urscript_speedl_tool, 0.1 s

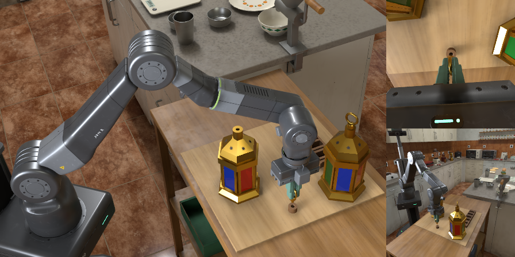R 173 1080 929, -1 100 0, 92 1 38, 5. Base. Camera 1976, -5 67 74, 100 8 0

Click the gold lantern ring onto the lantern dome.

speedl(in_tool([0.053, -0.034, -0.217, 0.00, 0.00, 0.00]), a=5)
rq_move(255)
set_base([0.000, 0.000, 0.00])
